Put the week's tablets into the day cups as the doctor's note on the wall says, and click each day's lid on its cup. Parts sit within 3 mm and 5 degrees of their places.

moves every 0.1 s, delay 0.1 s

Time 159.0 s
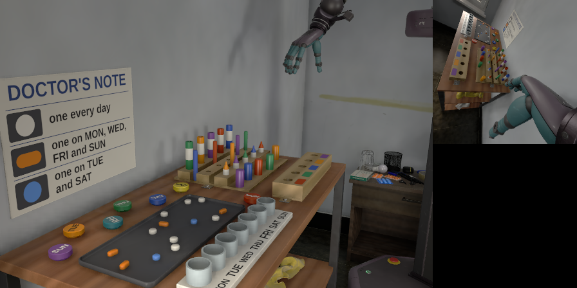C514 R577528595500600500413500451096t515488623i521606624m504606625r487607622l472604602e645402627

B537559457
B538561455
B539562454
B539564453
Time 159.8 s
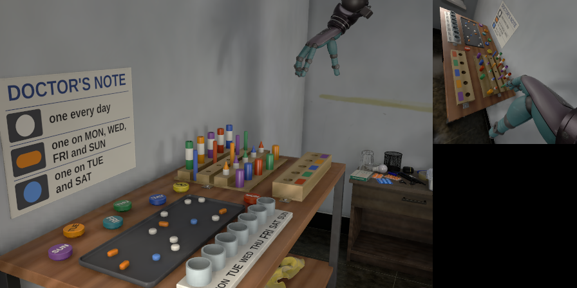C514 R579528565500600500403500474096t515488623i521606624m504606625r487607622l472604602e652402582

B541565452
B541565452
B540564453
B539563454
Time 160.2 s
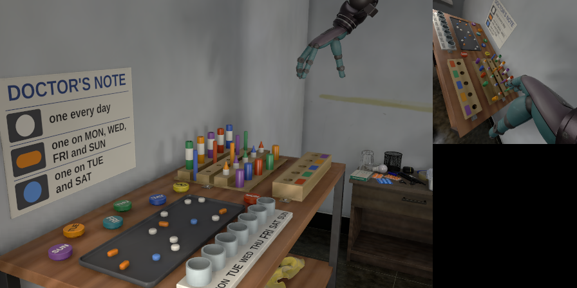C514 R576528548500600500401500488096t515488623i521606624m504606625r487607622l472604602e651402555

B538562455
B537560457
B536558458
B535555460
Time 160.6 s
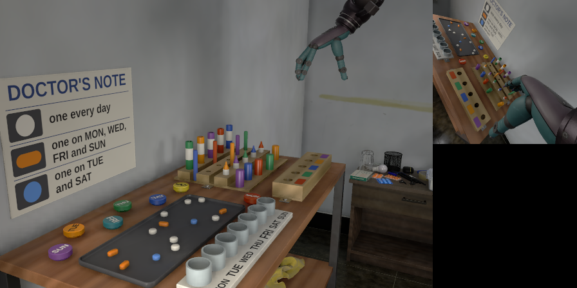C514 R572528533500600500400500501096t515488623i521606624m504606625r487607622l472604602e647402529

B533553461
B530550464
B528547466
B526544469
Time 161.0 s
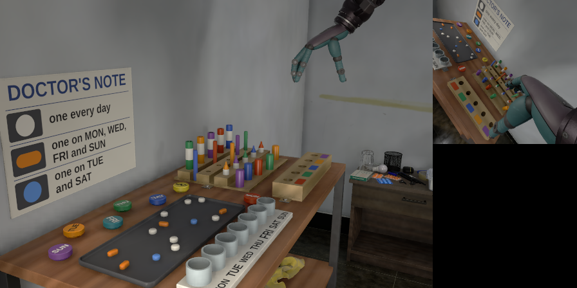C514 R567528520500600500401500512096t515488623i521606624m504606625r487607622l472604602e641402508

B525540471
B522536473
B520532476
B517529479
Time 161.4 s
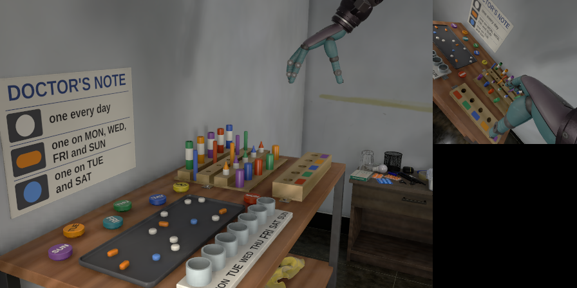C514 R562528512500600500402500520096t515488623i521606624m504606625r487607622l472604602e635402493

B514525483
B511520486
B509515489
B506511492
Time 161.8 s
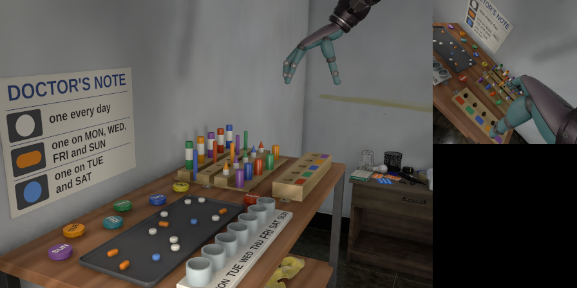C514 R559528506500600500403500525096t515488623i521606624m504606625r487607622l472604602e630402483

B504506495
hold
hold
hold
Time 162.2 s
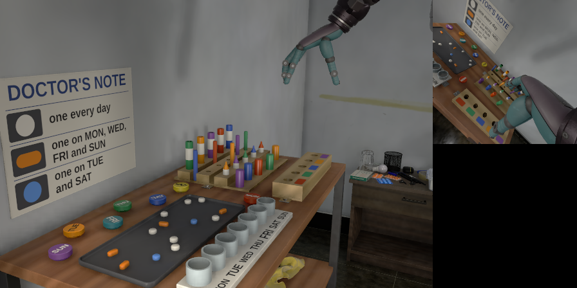C514 R558528506500600500403500526096t515488623i521606624m504606625r487607622l472604602e629402481

hold
hold
hold
R500503499e500503500
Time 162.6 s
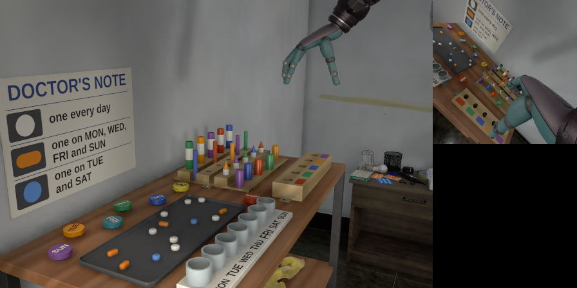C514 R558528506500600500403500526096t515488623i521606624m504606625r487607622l472604602e629402481

R500509499e500510500
R500519499e501519501
R500527499e503529503
R500531499e504533504
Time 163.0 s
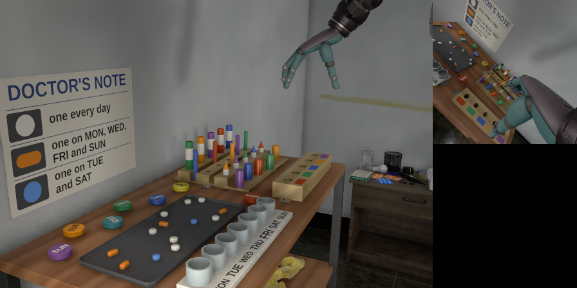C514 R558531506500600500403500526096t515488623i521606624m504606625r487607622l472604602e629405481

R500530499e503532503
R500529499e503530502
R501527499e501527500
R501526499e500527499
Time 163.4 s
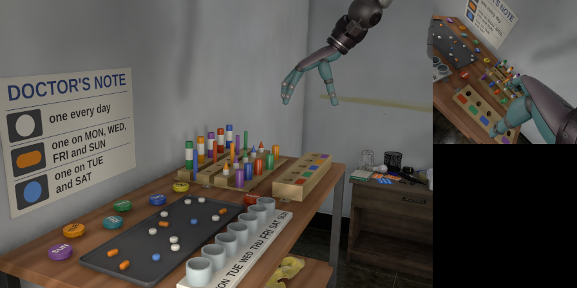C514 R558543506500600500403500526096t515488623i521606624m504606625r487607622l472604602e630417482

R501526499e500527499
R500526499e499526499
R500522499e496521496
R500514499e495513495
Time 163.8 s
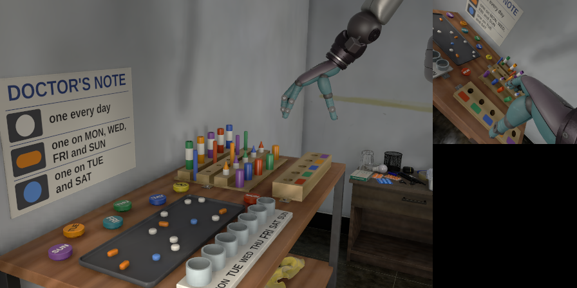C514 R558550506500600500403500526096t515488623i521606624m504606625r487607622l472604602e630424482

hold
hold
hold
hold
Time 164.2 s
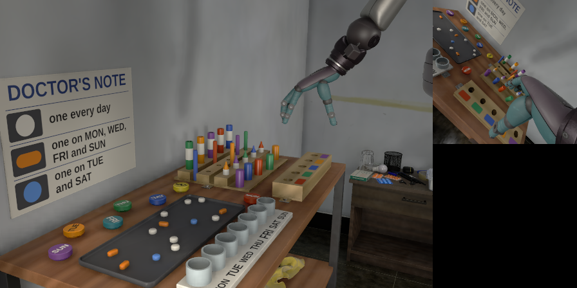C514 R558553506500600500403500526096t515488623i521606624m504606625r487607622l472604602e629427481

hold
Ri498500500m500487500r500495501
Ri496500500m500461491r500472499l501485506
Ri495500500m501444468r501441477l505454502
Rm502456454r502443452l507438477
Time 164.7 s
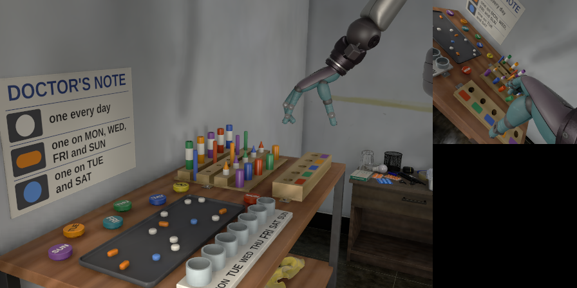C514 R558553506500600500403500526088t515488623i518605624m504576620r487585622l473594607e629427481

Ri498500500m502480462r504469449l505456453
Rm501495481l502485461
Rl501500480
hold
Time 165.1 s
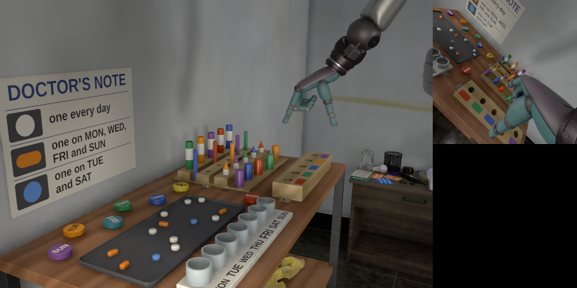C514 R558553506500600500403500526072t515488623i515605624m506544575r490540568l478539564e629427481

R498500497t500509501i500491501m500500499l501500497
R494502492500499500500t500512501i500489501
R486505483500497500500t500513500i500487499
R476510471500494500500t500510496i500486490
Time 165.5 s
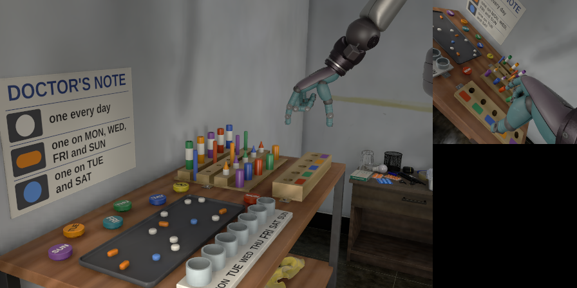C514 R557553504500600500403500525053t515500624i515593625m506543574r490540567l479539560e629428482

R466514460500490500500t500511490i501485483
R459516452500487500500t501512484i501489486
R455517447500486500500t501510487i501491493e494548529
R453518444500486500500t501512492i501490498e485552529
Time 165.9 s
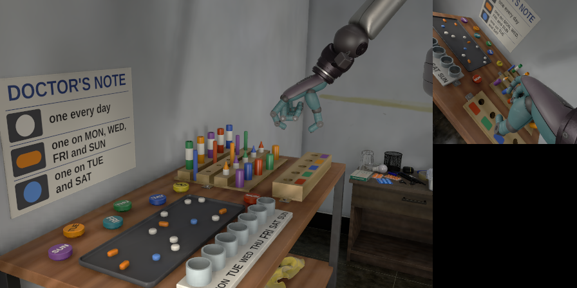C514 R546557493500600500401500515031t516514611i516577609m506543574r490540567l479539560e631436487

R452518444501485500500t500510497i500494499e477553528
R452518444501485501500t500504499i500495500e465549525
R452518444500485501500t500501500i500498500e456545521
R452519444500485501500e449542517
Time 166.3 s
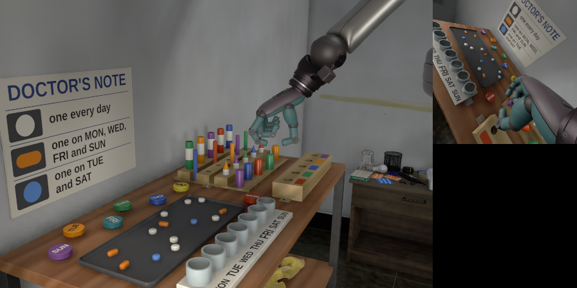C514 R531563475500600500400500498017t517523606i517568608m506543574r490540567l479539560e624452496

R452519444500485500500t500503500e443539512
R452519443500485500500t500501499i500498499r500501499
R453519443500485500500t500505498i501494498m500500498r500501498l500500498
R453519443500485500500t500501500i500499500m500501500r500500499l500500499e431528494
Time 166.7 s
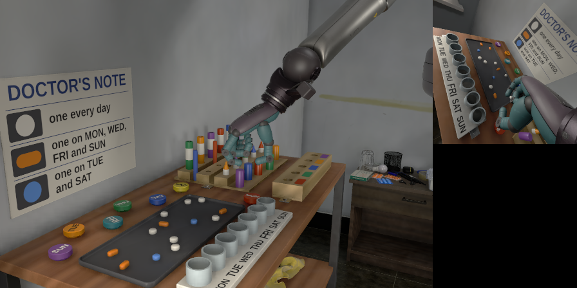C514 R515570458500600500402500482015t517525606i517566607m506543574r490540566l479539560e606465501

R453519444500485501500t501501501i500502501m500500501l500500501e430524488
R453518444500486501500r500500501l500500501e430521482
R454518444500486501500e427515474
R454519445500486500500e429511469
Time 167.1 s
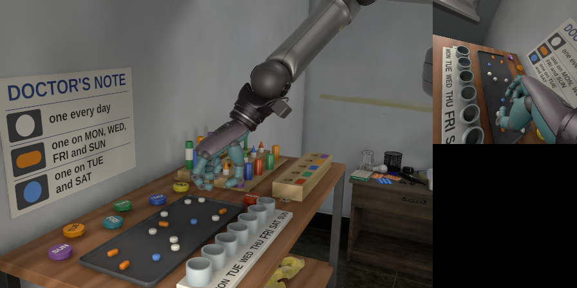C514 R497577438500600500407500464013t518527607i518567608m506543574r490540566l479539560e577474496

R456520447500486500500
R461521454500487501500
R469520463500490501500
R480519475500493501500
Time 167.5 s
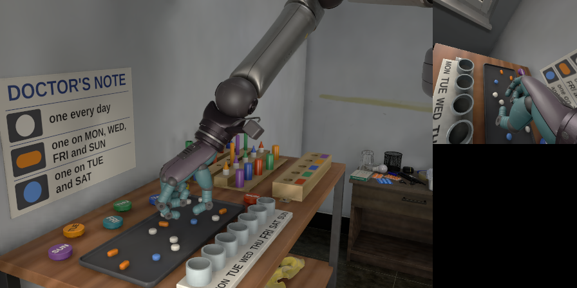C514 R485583424501600500412501452014t518527607i518567608m506543574r490540566l479539560e560475487

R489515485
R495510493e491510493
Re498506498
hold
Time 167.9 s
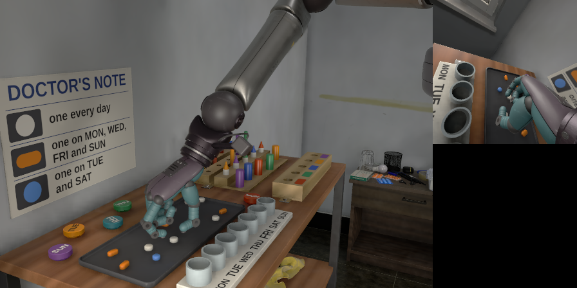C514 R480588418500600500415500448014t518527607i518567608m506543574r490540566l479539560e551478481

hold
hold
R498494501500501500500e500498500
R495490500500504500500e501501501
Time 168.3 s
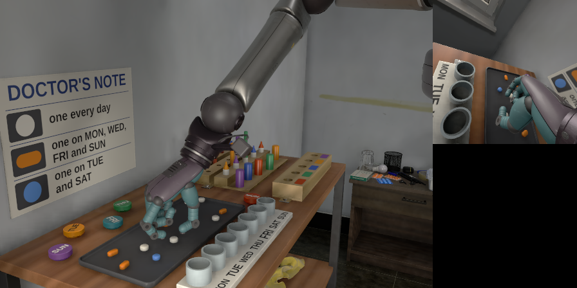C514 R480588419500600500415500448014t518527607i518567608m506543574r490540566l479539560e551478481

R489490500500511500500
R483493500500518500500
R479498501500522500500
R477501501500525500500e503540499
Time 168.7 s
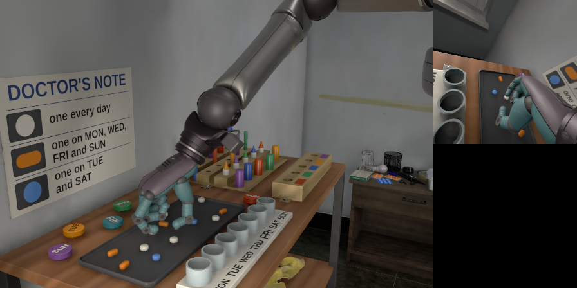C514 R475586419501600500408501462014t518527607i518567608m506543574r490540566l479539560e553484482

R478506501500525501500
R480510500500524501500
R486513500501518501500
R491513500501512500500
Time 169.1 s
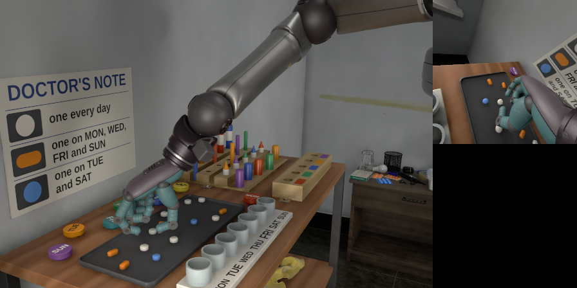C514 R469588419500600500401500485014t518527607i518567608m506543574r490540566l479539560e553494481

R496509500
hold
hold
R502500500
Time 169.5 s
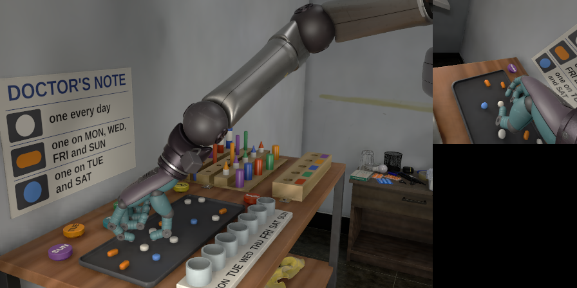C514 R467591419501600500400501492014t518527607i518567608m506543574r490540566l479539560e551498479

hold
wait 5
R502506500
R503513500e503513499
R503515500499500501500e503515498
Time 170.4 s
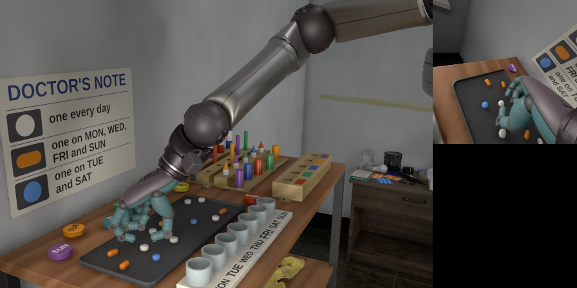C514 R468592419501600500400501492014t518527607i518567608m506543574r490540566l479539560e551499479

R502512501e503512499
R501506501e501506499
Re500503499
hold
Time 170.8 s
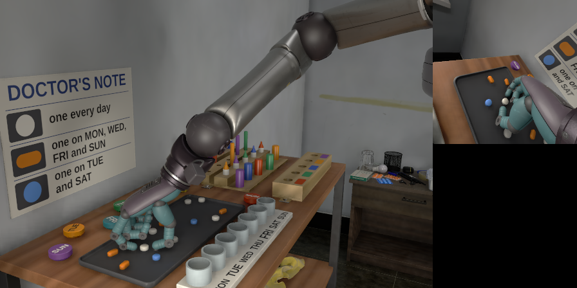C514 R468595419500600499400500492013t518527607i518567607m506543574r490540566l479539560e553502478

Rt499500500
hold
Ri499500501
R501501500t500505500i500496501
hold
Ri501495500
Ri500495500
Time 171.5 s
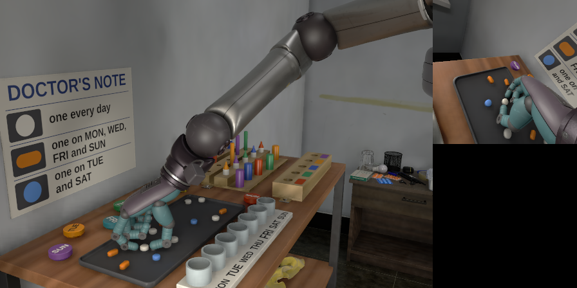C514 R468595419499600499400499492007t517531606i518563607m506543574r490540566l479539560e553503478

Rt500501500
Rt500502500i500496501
Rt500503500i500496501
Rt500500499i500499499m500500499
Rt501502498i501498498m500500497r500500497l500500497
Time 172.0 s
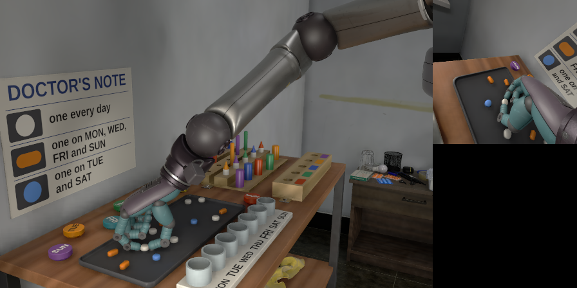C514 R468595419499600499400499492004t517533607i518559608m506543574r490540566l479539560e553503478

Rl501500497
R502497499t501503499i501497499m500500497r500500497
R503492498m500500497r500500497l501501498
R508485492501499500500i500496499m500500497r500500497l500500498
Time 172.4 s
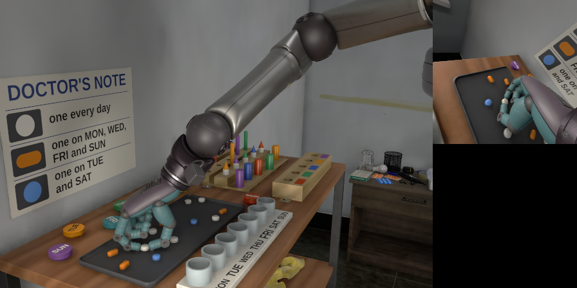C514 R468595419500600499400500492003t518533606i519559607m506543570r490540562l479540556e553502479

R516478484m500500497r500500497l500500498e502490505
R527476473500498500500t499503499m500500497r500500497l500500498e502493504
R536478463500497500500e503499503
R541481457t500503499i501496498m500501498r500501498l500501498e501504500
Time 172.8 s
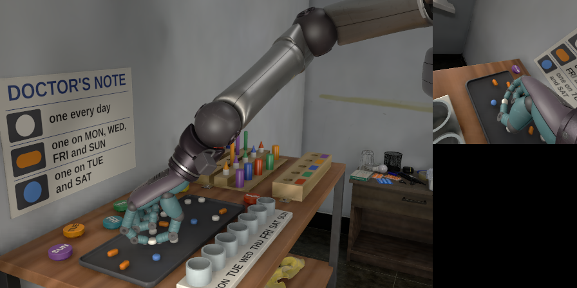C514 R475588412500600500400500490003t517533606i518559608m506543566r490540559l479540554e553500480

R543485454500497500500e498508496
R541490457500497499500e496510493
R536494462m500500499r499502499l500501500
R528499471500498500500
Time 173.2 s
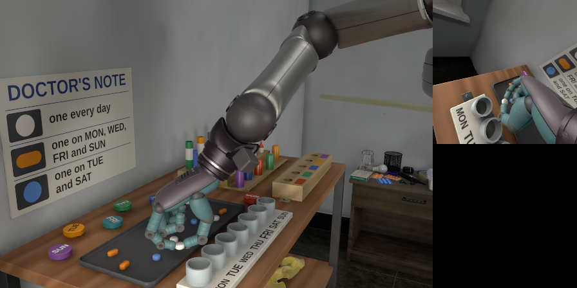C514 R486585399500600500401500487003t518533606i519559608m506544565r490541558l478541552e553502479

R520504481
R512506489
hold
R503501498
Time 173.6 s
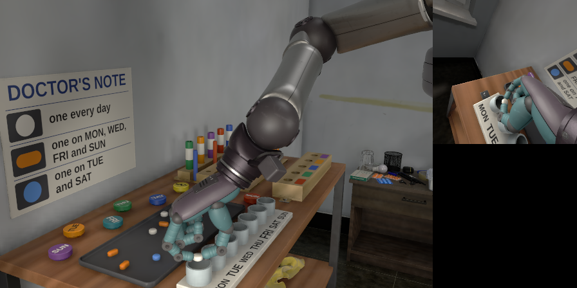C514 R492586393500600500401500486003t518533606i519559608m506544564r490543557l478542552e552505477

hold
hold
hold
R500501501t500502499
R500502500t500501500i500499500
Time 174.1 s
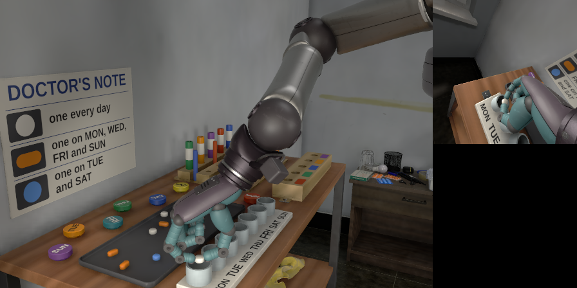C514 R493586392500600500401500486003t518533606i519559608m506544564r490543557l478542552e552505477

Rt500499500i500501500
R500500500t500496501i500503500
R497496502500501500500t500496500i500504500
R490492505500503500500e498497499
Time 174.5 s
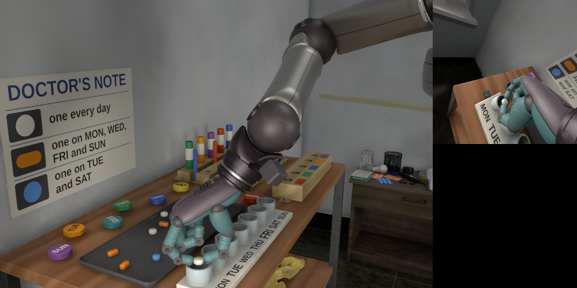C514 R492587392500600500401500486007t518531607i518561608m506544564r490543557l478542552e552506476

R475491510500508500500i499502500m500499504r500500503l500499502e495498496
R460493516500514500500m500500506r500500504l501498505e491500491
R446498522500520500500t500501500m500499507r500500504l500499503e486502485
R440503524500523500500m500500505r500498505l500500503e483506479
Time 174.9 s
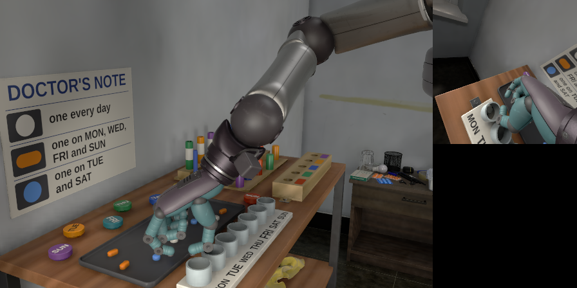C514 R481584397500600500400500499010t518529607i518564608m506543570r490542561l478540556e549505474

R443509522500522500500m500500503l500500502e483509477
R452513519500519500500m500500502r500499503e485511477
R468516513500513500500r500500502l501500501
R481515508l501500501
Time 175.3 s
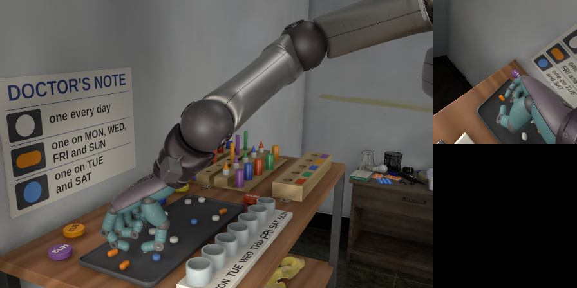C514 R466587403501600500402501519009t518530607i518564608m506543573r490541565l478540558e545507469

R492510504500503501500
Rl500499501
hold
R501500501
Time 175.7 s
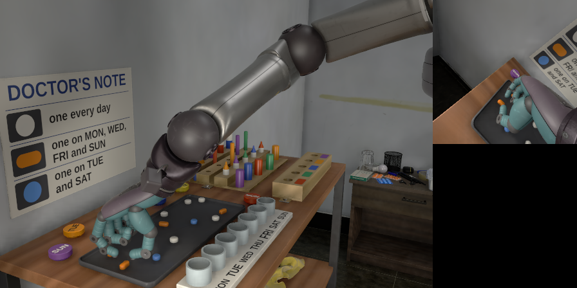C514 R462591404500600500403500523009t518530606i518564608m506543574r490541566l478539559e543509465

hold
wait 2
R501506500
R500512500
R500515500
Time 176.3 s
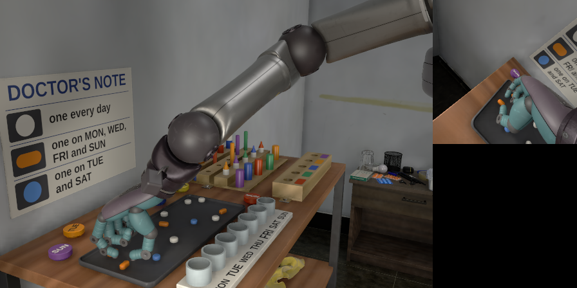C514 R462592405500600500403500523009t518530606i518564608m506543574r490541566l478539559e543509465

R500511500
R501506500
hold
hold
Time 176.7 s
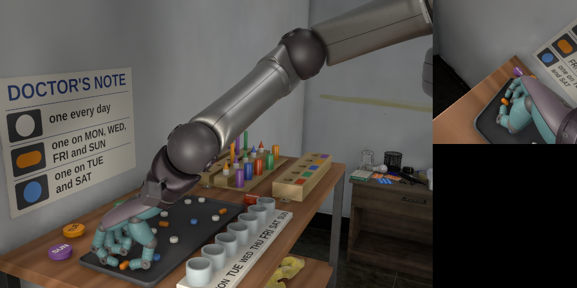C514 R462595404500600500403500523009t518530606i518564607m506543574r490541566l478539559e543511464

Rt500505500i501495500
hold
hold
Ri500496501
Rt500501500i500496501
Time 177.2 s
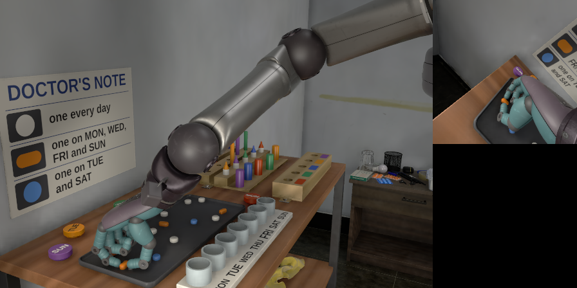C514 R462595405500600500403500523002t518534606i519560607m506543574r490541566l478539559e543511464

Rt500502500i500496501
Rt500499499i500499499
Rt500502498i500498498m500501498r500500498l501500498
Rm500500497r500500497
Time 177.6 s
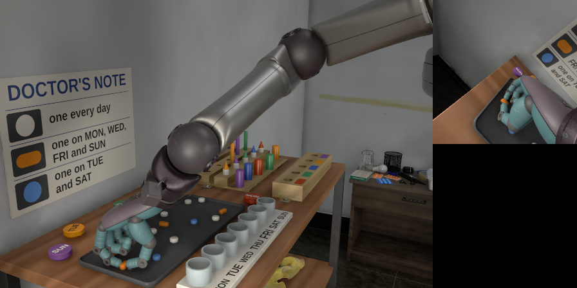C514 R462595405500600500403500523001t518534606i519557607m506543574r490541566l478539559e543511464

R503496499t500503498i500497499m500500497r500500497l501501497
R507490498500499500500m500500497r500500497e502498504
R516483495500496500500m500500497r500500497l500500498e505494510
R527477491500492500500t501503499m500500497r500500497l500500498e509492516
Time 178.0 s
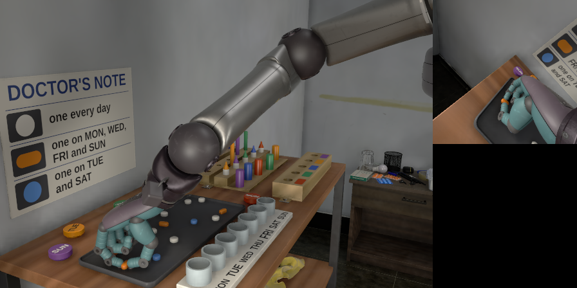C514 R463595404500600500403500523000t517535605i519556607m506543570r490540563l479540556e543511465

R540475487500488500500m500500497r500500497l500500498e512488521
R549476483500486500500e513487522
R555480481500485500500i500497499m500501498r500501498l500501498e513489520
R555484480500486500500e513492518
